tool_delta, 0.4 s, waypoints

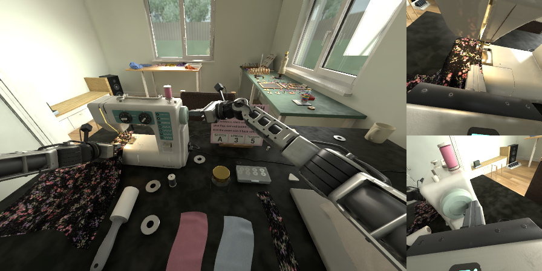R -47 247 530, -87 26 42, 44 0 90, 0. L -389 384 479, 9 50 86, 99 5 -13, 0. Base. Head 6 34. Camera 478, 0 57 82, 100 0 0

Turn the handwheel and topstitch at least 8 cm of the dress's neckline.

R508461487500501500501 L499499501500500500501 B500500500 E500500
